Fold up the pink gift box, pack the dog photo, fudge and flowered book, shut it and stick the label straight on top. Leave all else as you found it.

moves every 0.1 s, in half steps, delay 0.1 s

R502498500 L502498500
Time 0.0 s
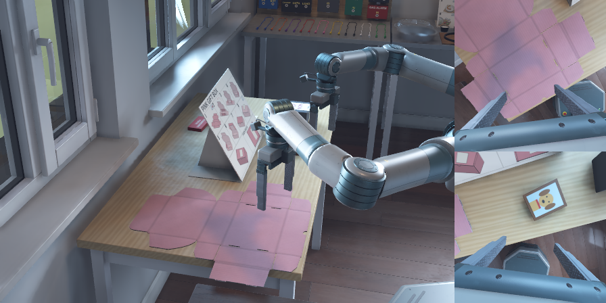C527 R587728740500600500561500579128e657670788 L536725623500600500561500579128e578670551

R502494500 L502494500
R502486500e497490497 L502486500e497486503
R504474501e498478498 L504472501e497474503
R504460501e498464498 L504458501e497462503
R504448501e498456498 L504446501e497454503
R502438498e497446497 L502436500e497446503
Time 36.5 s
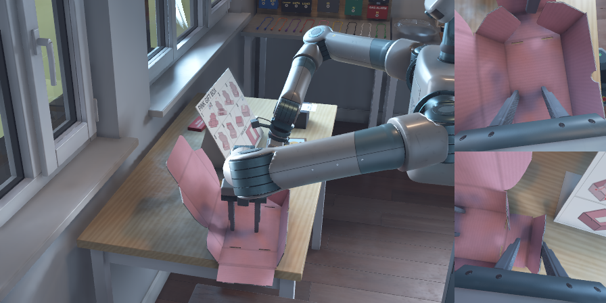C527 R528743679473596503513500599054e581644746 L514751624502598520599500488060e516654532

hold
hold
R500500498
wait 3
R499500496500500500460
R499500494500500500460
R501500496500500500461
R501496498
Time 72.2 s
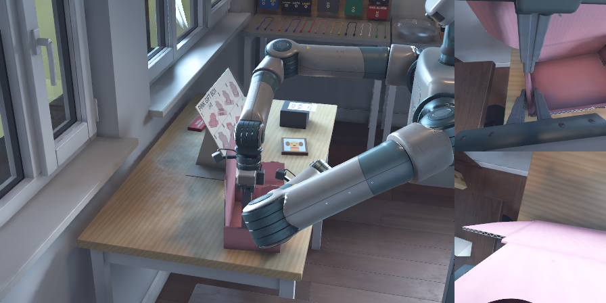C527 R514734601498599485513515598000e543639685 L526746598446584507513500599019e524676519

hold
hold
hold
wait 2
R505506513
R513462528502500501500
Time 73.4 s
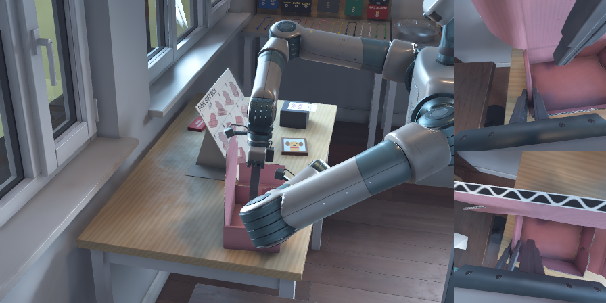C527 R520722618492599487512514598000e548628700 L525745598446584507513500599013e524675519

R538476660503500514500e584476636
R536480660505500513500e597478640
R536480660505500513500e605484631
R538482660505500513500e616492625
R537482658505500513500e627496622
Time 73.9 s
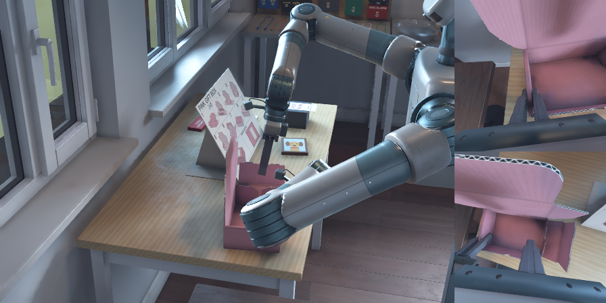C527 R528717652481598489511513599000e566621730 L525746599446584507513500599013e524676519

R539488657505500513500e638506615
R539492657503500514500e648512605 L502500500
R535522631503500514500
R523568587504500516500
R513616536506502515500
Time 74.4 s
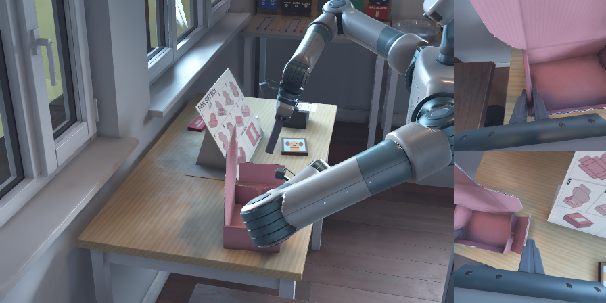C527 R536719686469595491509512599000e600625758 L525745599446584507513500599014e524676519

R499642494506502515500
R496624476505502513500e456590479
R496576476
R501530485
hold
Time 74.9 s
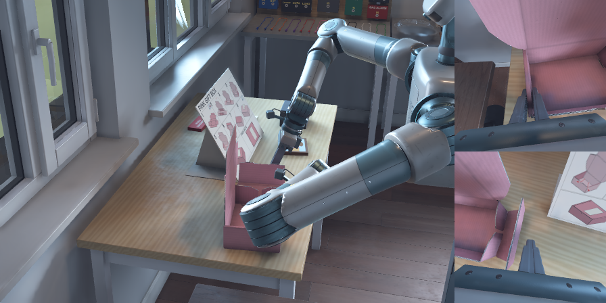C527 R535741684462592495509510599000e595641756 L525746599446584507513500599013e524676520

R503500497
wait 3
L501500498
hold
hold
R501498487497498507540 L501498498500500500486
R499496478495496515540
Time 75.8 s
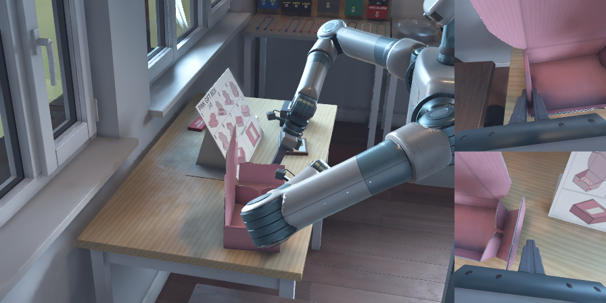C527 R535741684462592494509510599000e595641756 L525746599446584507513500599013e524676519

R498490466491494523540 L501498498
R497482460488492527520
R497476451488490526500
R497474453486488520500
R491464461485488514500
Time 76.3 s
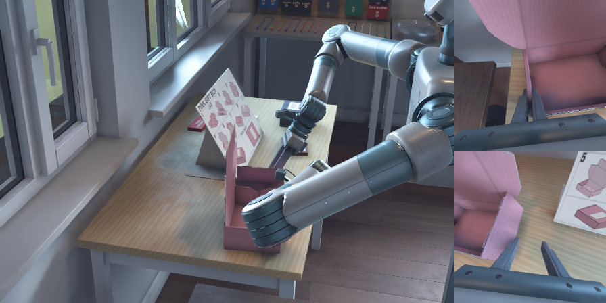C527 R535738678448584487503517598059e601648758 L525746598446584507513500599009e524676519

R494464464481488508500
R493470461481488505500e512490507
R492478457481488505500e502494501
R490488451484488504500e486498495
R492498447488490503500
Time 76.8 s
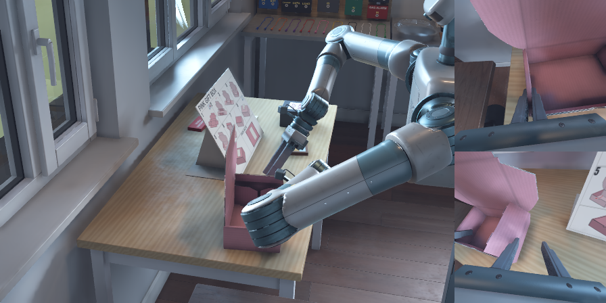C527 R532732670445578471493530595059e603647759 L525746598446584507513500599009e524676519

R493506442492494502500
R494512442496498501500
R497516445504504499500
R500518449514508497500
R503520458522514497500
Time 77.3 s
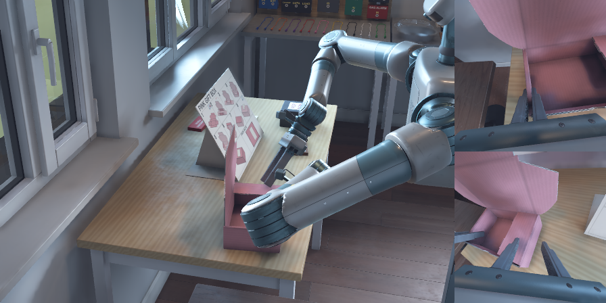C527 R531734658445577468491533594060e593652753 L525746598446584507513500599009e524676519

R503516470528518497500
R505510485522514499500e429514445
hold
hold
hold
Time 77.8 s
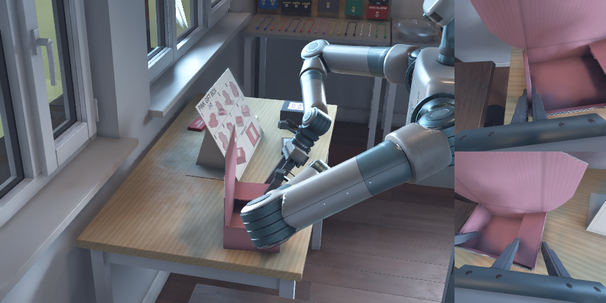C527 R531736654444581484500519598060e580655744 L525746598446584507513500599009e524676519

R502500500
hold
R501506498506504499478
R505518497518512496500
R507526496526518496500
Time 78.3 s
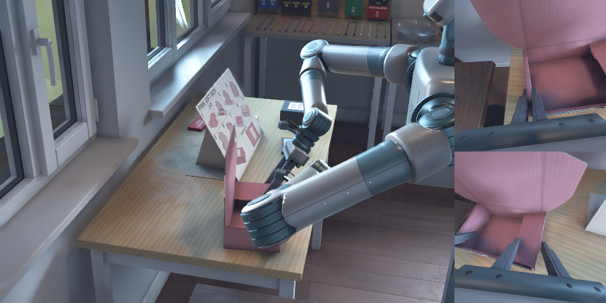C527 R531737654444582487501517599038e578656742 L525746598446584507513500599009e524676519

R509532494530520495500
R508534498524516496500
R507538503e472524461
R507534511506504499500
R507524521
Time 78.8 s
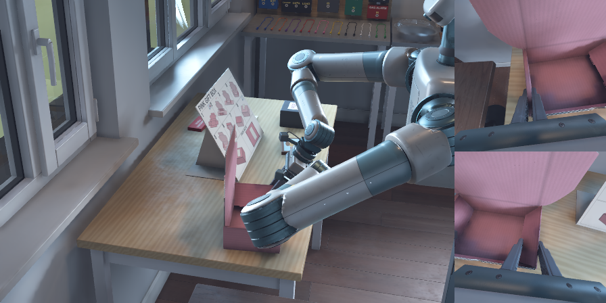C527 R532743654446584506513501599038e568661730 L525746598446584507513500599009e524676519

R506512523
hold
hold
R503500505
hold
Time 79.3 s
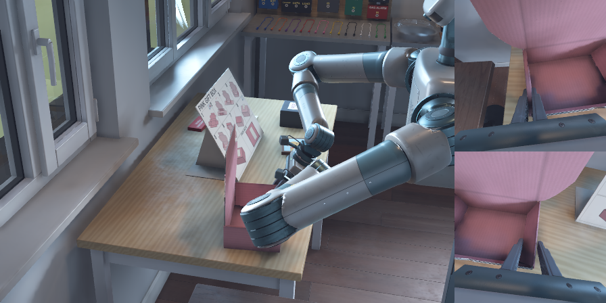C527 R533746657446584506513501599038e570662732 L525746599446584508513500599009e524676520

hold
hold
R501498504502500500462 L501498496498498500518
hold
hold
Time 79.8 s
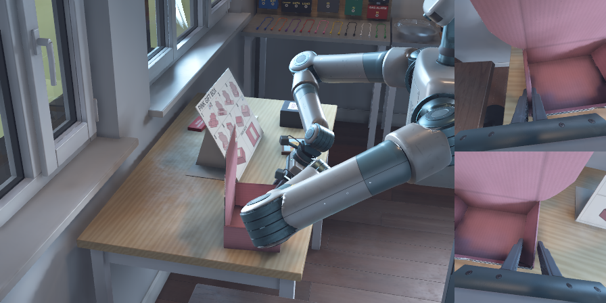C527 R533746657446584507513500599022e570662733 L525746599446584507513500599026e524676520

R502498500
hold
hold
L502496500
L502466500
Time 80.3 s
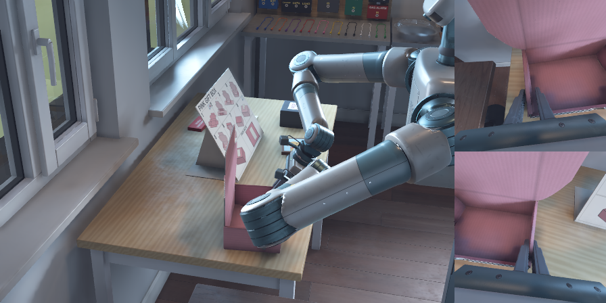C527 R533746657446584507513500599008e570662732 L525746598446584506512500599027e524676520

L502430500e485460499
L500400500e480442501
L502392500e476432504
L502420500
hold
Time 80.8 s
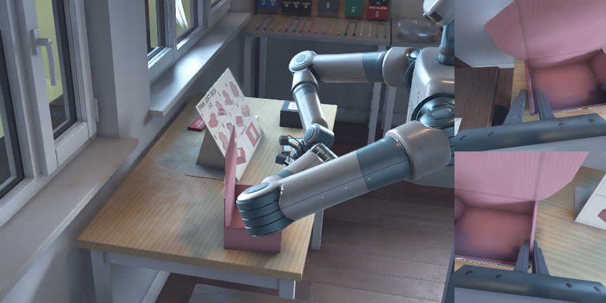C527 R533746657446584507513500599008e570662732 L525732598446584507513500599027e521668520

L502486500500500500500
hold
hold
hold
hold
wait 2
